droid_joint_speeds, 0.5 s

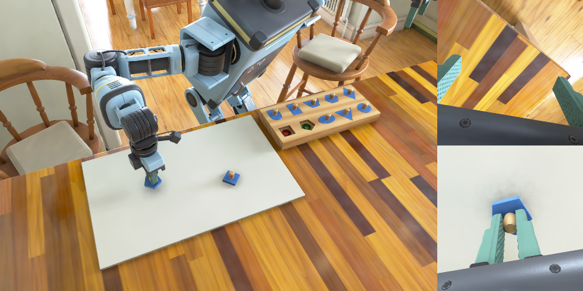R joints 110 124 -77 112 -84 94 -90, 203 -633 61, 0 0 -100, 98 -20 0, 15. L joints 154 62 -97 93 109 -114 34, 463 400 245, 0 0 -100, 0 100 0, 110. Torso joints 394. Base. Camera 748 -935 853, -46 49 -74, 73 68 0

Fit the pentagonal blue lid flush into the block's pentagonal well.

[-0.16, -0.22, 0.43, 0.34, 0.23, 0.17, 0.60, 0.92, 0.00, 0.00, 0.00, 0.00, 0.00, 0.00, 0.00, 0.00, 0.001, 0.000, 0.000, 0.000]
